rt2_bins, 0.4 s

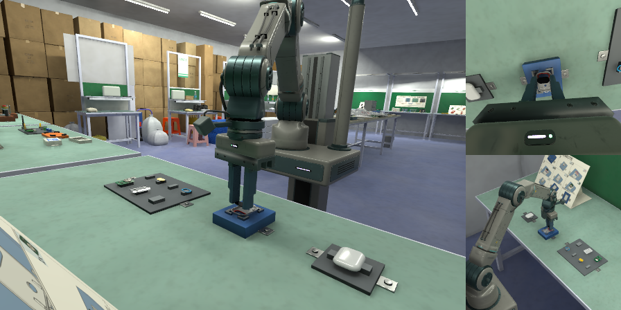R 608 237 53, 0 -1 -100, -6 -100 1, 26. Camera 954 539 240, -71 -67 -22, -69 72 3

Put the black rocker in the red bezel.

0 128 128 126 128 128 128 202
